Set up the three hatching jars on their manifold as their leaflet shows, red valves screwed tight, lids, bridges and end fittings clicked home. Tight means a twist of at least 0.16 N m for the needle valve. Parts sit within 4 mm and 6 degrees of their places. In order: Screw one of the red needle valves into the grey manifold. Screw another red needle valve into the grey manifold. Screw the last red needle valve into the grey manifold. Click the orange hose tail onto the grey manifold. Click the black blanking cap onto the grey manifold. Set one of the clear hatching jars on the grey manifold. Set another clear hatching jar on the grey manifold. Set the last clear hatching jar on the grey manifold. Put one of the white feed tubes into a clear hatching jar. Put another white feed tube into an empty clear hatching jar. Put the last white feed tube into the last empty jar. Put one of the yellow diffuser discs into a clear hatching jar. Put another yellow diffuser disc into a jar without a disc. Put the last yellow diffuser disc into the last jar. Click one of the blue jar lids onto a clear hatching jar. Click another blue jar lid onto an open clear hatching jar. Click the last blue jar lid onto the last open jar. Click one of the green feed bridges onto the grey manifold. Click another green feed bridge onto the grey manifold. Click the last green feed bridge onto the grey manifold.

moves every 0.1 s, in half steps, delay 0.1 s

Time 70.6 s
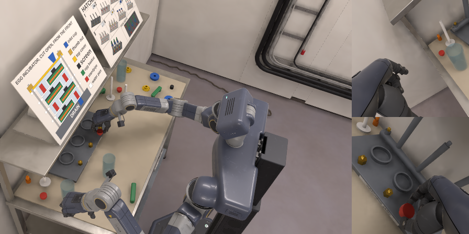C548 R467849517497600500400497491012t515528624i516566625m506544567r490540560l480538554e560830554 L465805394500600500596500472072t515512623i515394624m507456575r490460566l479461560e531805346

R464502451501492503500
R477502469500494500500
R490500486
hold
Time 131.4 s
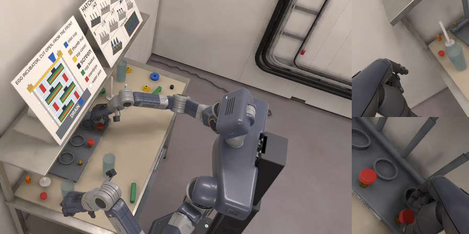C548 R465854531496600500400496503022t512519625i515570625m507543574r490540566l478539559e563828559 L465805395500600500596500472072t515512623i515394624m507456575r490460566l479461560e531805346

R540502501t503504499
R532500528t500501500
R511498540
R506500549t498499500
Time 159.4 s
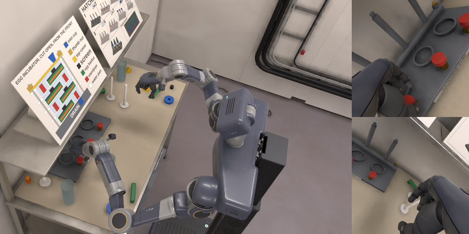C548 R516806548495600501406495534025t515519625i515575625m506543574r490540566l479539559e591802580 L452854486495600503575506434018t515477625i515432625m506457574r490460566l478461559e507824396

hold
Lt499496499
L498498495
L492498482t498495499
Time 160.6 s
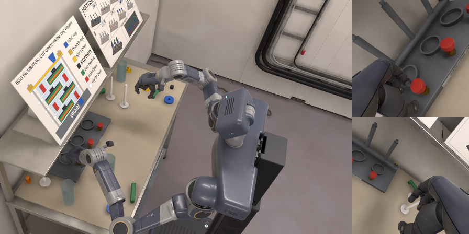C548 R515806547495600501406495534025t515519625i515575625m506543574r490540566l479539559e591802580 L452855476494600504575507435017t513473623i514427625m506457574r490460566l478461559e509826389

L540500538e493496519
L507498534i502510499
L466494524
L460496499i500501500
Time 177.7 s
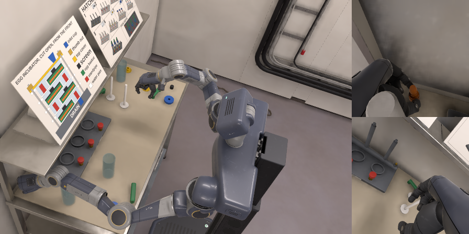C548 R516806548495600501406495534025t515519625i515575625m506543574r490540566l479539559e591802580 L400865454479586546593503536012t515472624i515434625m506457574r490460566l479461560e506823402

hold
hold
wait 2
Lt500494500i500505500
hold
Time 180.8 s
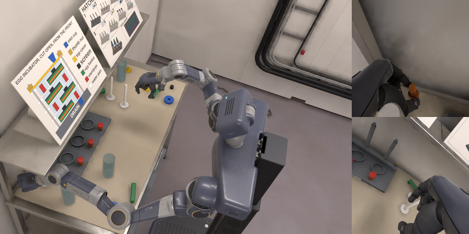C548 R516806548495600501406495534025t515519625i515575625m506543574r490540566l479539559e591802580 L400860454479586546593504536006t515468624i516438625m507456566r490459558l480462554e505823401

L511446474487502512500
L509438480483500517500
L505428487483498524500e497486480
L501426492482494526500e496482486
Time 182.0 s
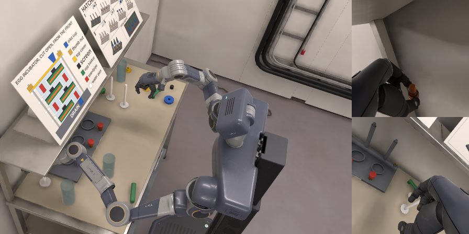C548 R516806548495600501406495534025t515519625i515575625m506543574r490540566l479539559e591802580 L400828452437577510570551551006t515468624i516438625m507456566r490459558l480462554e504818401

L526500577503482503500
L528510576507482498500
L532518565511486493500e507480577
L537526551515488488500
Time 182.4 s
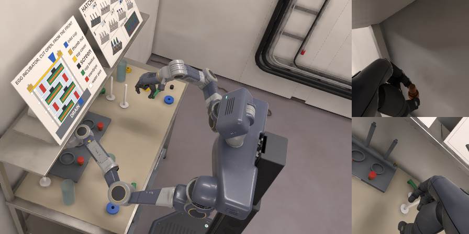C548 R516807548495600501406495534025t515519625i515575625m506543574r490540566l479539559e591802580 L405829469435576504562550561006t515468624i516438625m507456566r490459558l480462554e504815419

L535530532519490483500
L534534518521492482500
L528540506524494481500
L520540497526494480500
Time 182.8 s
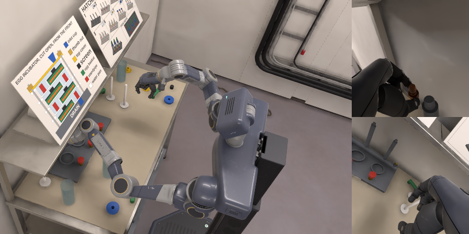C548 R516806548495600501406495534025t515519625i515575625m506543574r490540566l479539559e591802580 L413837476444582511562533572006t515468624i516438625m507456566r490459558l480462554e505815427

L510536489524496479500
L505530487521498482500
L501522485515498486500
L500514487512498489500
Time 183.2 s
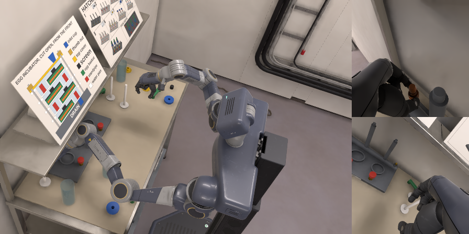C548 R516806548495600501406495534025t515519625i515575625m506543574r490540566l479539559e591802580 L415845475455586524563511577006t515468624i516438625m507456566r490459558l480462554e506818425

L501506492
hold
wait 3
L501496496
hold
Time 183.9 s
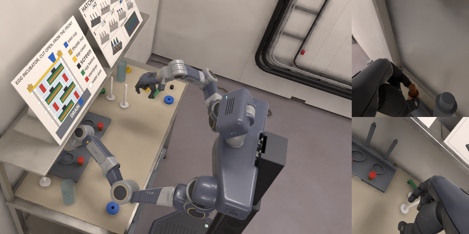C548 R516807548495600501406495534025t515519625i515575625m506543574r490540566l479539559e591802580 L415846474458586527562506578006t515468624i516438625m507456566r490459558l480462554e506819424

L502498494
hold
hold
hold
L506506496
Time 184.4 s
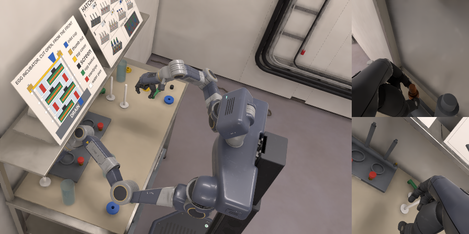C548 R516806548495600501406495534025t515519625i515575625m506543574r490540566l479539559e591802580 L415846474458586527562506578006t515468624i516438625m507456566r490459558l480462554e506819424

L508514494
L506514494
L502508494
L501506496
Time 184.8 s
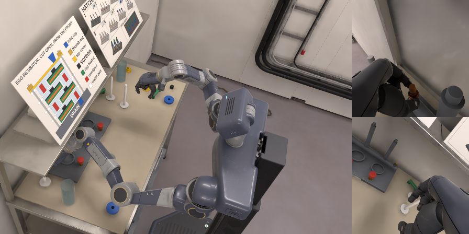C548 R516806548495600501406495534025t515519625i515575625m506543574r490540566l479539559e591802580 L416849473458586527562506578006t515468624i516438625m507456566r490459558l480462554e506820423

L501508496
L503508499
L503512499
L503516499
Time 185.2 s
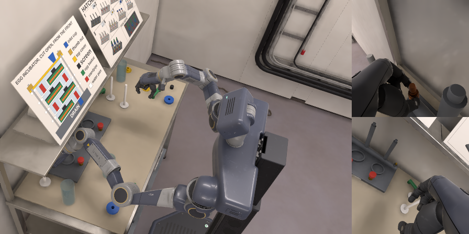C548 R516806548495600501406495534025t515519625i515575625m506543574r490540566l479539559e591802580 L415849473457586527562506578006t516467624i516438625m507456566r490459558l480462554e507821423

L503518499
hold
hold
hold
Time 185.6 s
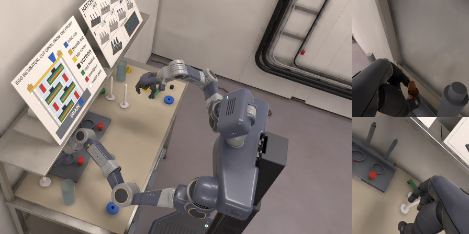C548 R516806548495600501406495534025t515519625i515575625m506543574r490540566l479539559e591802580 L416850473457586528562506578005t517466624i516437626m507456566r490459558l480462554e507821423

L501506498
L501498498
L501492498
L503488499
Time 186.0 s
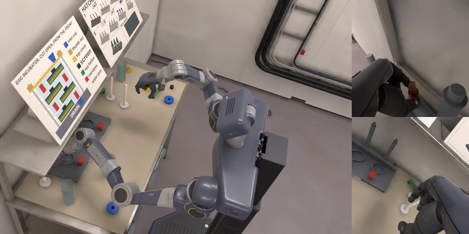C548 R516807548495600501406495534025t515519625i515575625m506543574r490540566l479539559e591802580 L415849473458586528562506578005t517467624i516437626m507456566r490459558l480462554e507821423

hold
L503492497
hold
hold
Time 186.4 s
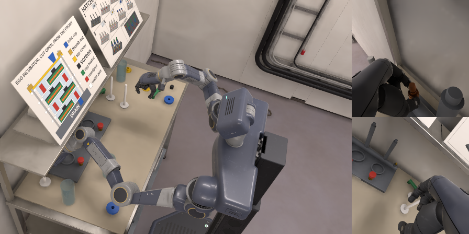C548 R516806548495600501406495534025t515519625i515575625m506543574r490540566l479539559e591802580 L415848473458586527562506578005t516467624i516437626m507456566r490459558l480462554e506821423

L503500499494500506500
L504500499490500511500
L504500499493500508500
L503500497497500503500
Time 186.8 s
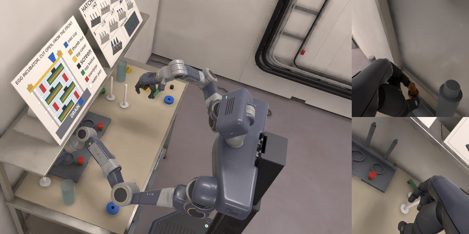C548 R516806548495600501406495534025t515519625i515575625m506543574r490540566l479539559e591802580 L416848473454585523562513577005t516467624i516437626m507456566r490459558l480462554e507821423

L503502497
L501506498
L501508498
L503508497
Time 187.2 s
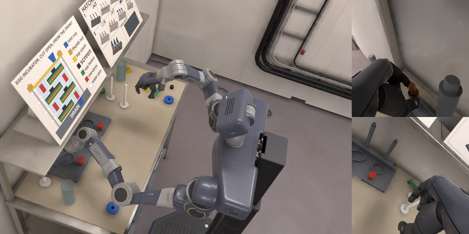C548 R516806548495600501406495534025t515519625i515575625m506543574r490540566l479539559e591802580 L415849473453585522562514577005t516467624i516437626m507456566r490459558l480462554e507822423

L503508497e499498497
L501512496
L501514496
L501516496
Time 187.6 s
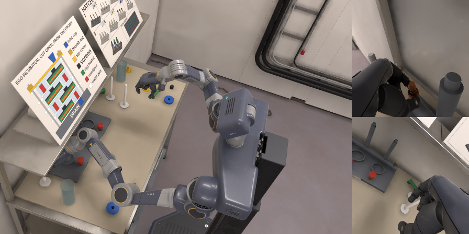C548 R516806548495600501406495534025t515519625i515575625m506543574r490540566l479539559e591802580 L416850473452585523562514577005t517466624i516437626m507456566r490459558l480462554e507822423

L501516498
hold
L501516496
hold
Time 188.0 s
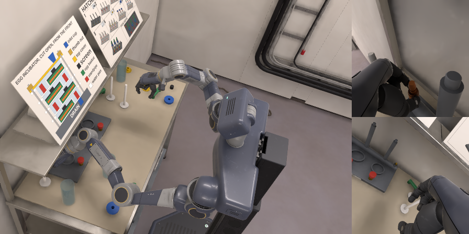C548 R516806548495600501406495534025t515519625i515575625m506543574r490540566l479539559e591802580 L416850473452585523562514577005t517466624i516437626m507456566r490459558l480462554e507822423

L501514496
L501508496
L501500496
L501494498
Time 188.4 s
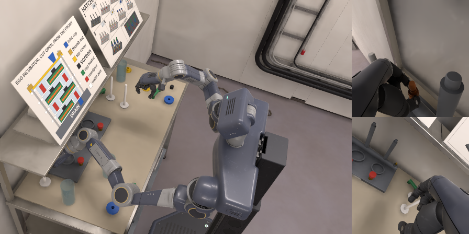C548 R516807548495600501406495534025t515519625i515575625m506543574r490540566l479539559e591802580 L416850473453585523562514577005t518466624i516437626m507456566r490459558l480462554e507822422

L501488498
hold
L503492497
hold
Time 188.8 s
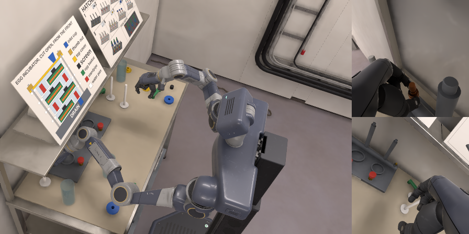C548 R516807548495600501406495534025t515519625i515575625m506543574r490540566l479539559e591802580 L416848473453585523562514577005t516467624i516437626m507456566r490459558l480462554e507821423

hold
L503498497503500497500
L503498499508500494500
L503502499
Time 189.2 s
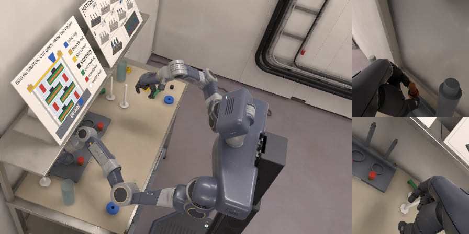C548 R516806548495600501406495534025t515519625i515575625m506543574r490540566l479539559e591802580 L416848473454586524562511578005t516467624i516437626m507456566r490459558l480462554e506821423

L503506497
L503508497
L501506496
L501508498
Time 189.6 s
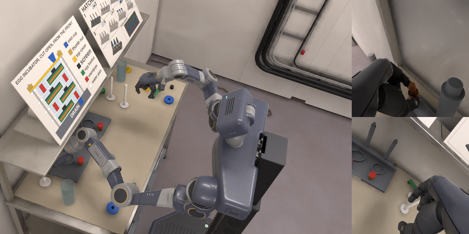C548 R516806548495600501406495534025t515519625i515575625m506543574r490540566l479539559e591802580 L416849474455586526562509578005t516467624i516437626m507456566r490459558l480462554e507822422

L503508499
L503508497
L501508496
hold
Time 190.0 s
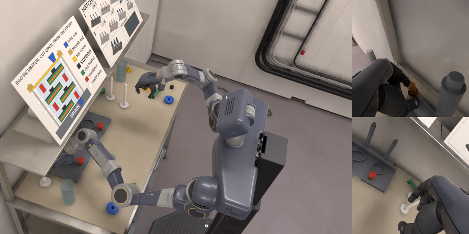C548 R516807548495600501406495534025t515519625i515575625m506543574r490540566l479539559e591802580 L416851474455586526562509578005t516467624i516437626m507456566r490459558l480462554e507822422

hold
L503500497
hold
Lt499494499i500507498m500500508r500500507l499499505
L501502496t501479492i503522491m500500506r500500505l499498503
L501504496500502500500t504465483i507535482m500500501r499499501l500498500
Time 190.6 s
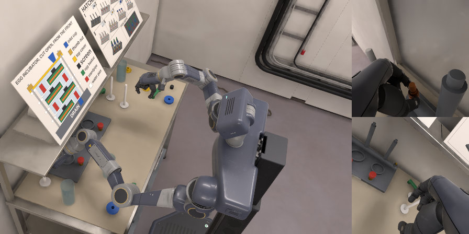C548 R516806548495600501406495534025t515519625i515575625m506543574r490540566l479539559e591802580 L416852474455586526562509578006t516467624i515437626m507456567r490460560l479462555e507823422

Lt504460478i508539478r500500497l501499497
L501508496498502499500t504461479r500500497
L501512496498504499500m500500497r500500497l500499498
L501518496498504499500t503462480m500500497l500500498
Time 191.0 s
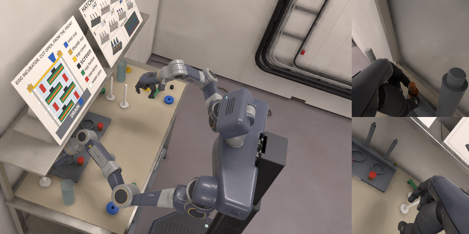C548 R516806548495600501406495534025t515519625i515575625m506543574r490540566l479539559e591802580 L416852474455586526563510577004t517466624i516437625m507456569r490460560l479460555e507823422

L501522496498504499500m500500497r500499497l500499498
L501526496498504499500m500500497l500499498
L501530498498504499500
L499532497t503462480m500499498r499499499l500499499
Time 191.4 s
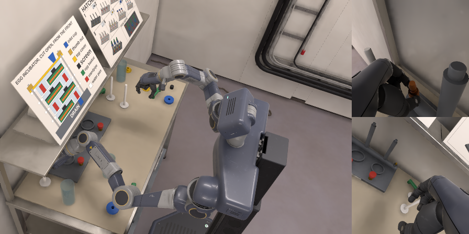C548 R516806548495600501406495534025t515519625i515575625m506543574r490540566l479539559e591802580 L416852474455585526566512575004t518465624i516437625m507456565r490459557l479459552e508824421

L499532496
hold
L499520496499498496500
L499508497499494496500
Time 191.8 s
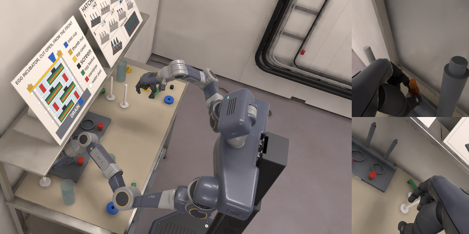C548 R516806548495600501406495534025t515519625i515575625m506543574r490540566l479539559e591802580 L416854474454585527566513574004t522464623i516437625m507455563r490458557l478458552e508825420

L501500498501496496500
hold
hold
L501500496503496499500
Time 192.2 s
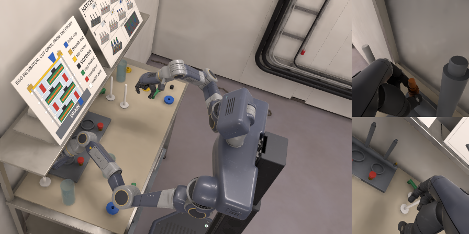C548 R516807548495600501406495534025t515519625i515575625m506543574r490540566l479539559e591802580 L416854474456586526565511575004t522465624i515437625m507455563r490458557l478458552e508824421

L501496496503494497500
L501496498503494497500
Lt497463480m500500499r500499499l500500499
hold
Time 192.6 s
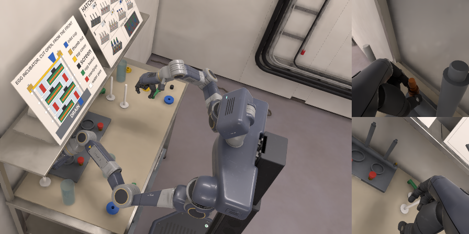C548 R516807548495600501406495534025t515519625i515575625m506543574r490540566l479539559e591802580 L416854474456586526563509577004t522465624i515437625m507455563r490458557l478458552e508823423

hold
hold
L501496496t498471487i506531486
Lt499490497i502511497
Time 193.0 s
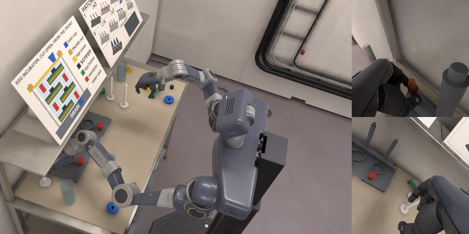C548 R516806548495600501406495534025t515519625i515575625m506543574r490540566l479539559e591802580 L416854474456586526562509578004t521465624i515437625m507455562r490457556l478458551e508823423

L501496496t500501500i500499500
L501494496t500502500i500498500
L501490498t500502500i500497500
L501486496t500503500i500496500
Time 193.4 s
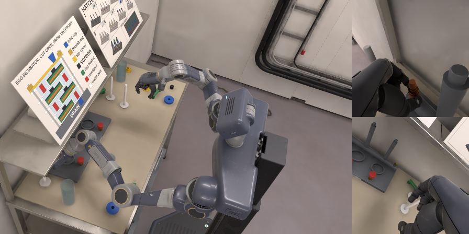C548 R516806548495600501406495534025t515519625i515575625m506543574r490540566l479539559e591802580 L416853474456586526562509578008t521468624i515435626m507455562r490457556l478458551e507823423

L501484496t497509500i500493500m500501505r500502504l501502504
L501482496t496508500i500495500m500501506r500501504l500501503
L501480496t496505500i500499500m500500506r500502507l501502506
L501480496t497501500m499500506e494486498
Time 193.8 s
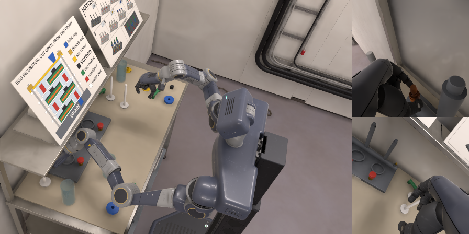C548 R516806548495600501406495534025t515519625i515575625m506543574r490540566l479539559e591802580 L416850473456586526562509578018t519475624i515429626m507456566r490459559l478460553e507822423

Lt498500500m499500506r500500504l500500503
Lm500501504r500500502l500500502
Lm500500502r500500502
Lm500500501
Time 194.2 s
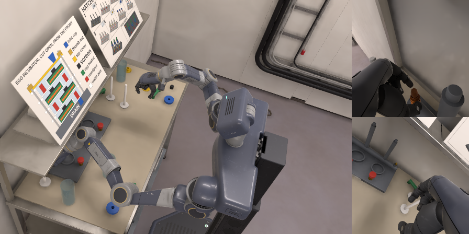C548 R516806548495600501406495534025t515519625i515575625m506543574r490540566l479539559e591802580 L416847473456586526562509578018t516476624i515430626m506457573r490459564l478460558e506820422

L501498498t500496500i500505500r500500502l501500501
Li500506500
L503496499t499496500i500506500
Lt499496500i500505500
L503498499t499496500
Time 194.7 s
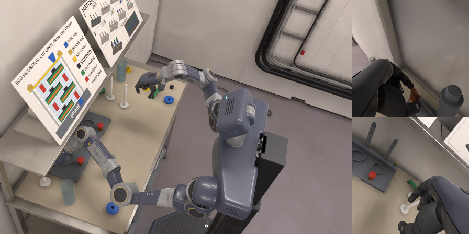C548 R516806548495600501406495534025t515519625i515575625m506543574r490540566l479539559e591802580 L416847473456586526562509578012t516472624i515435626m506457574r490459566l479461559e506820422

Lt500501500
Lt501492498i501510497m500500499r500500499
Lt501500500i500502500m500500501r500501500
L501504496t501492498i501507498m500500499r500500499l500500499
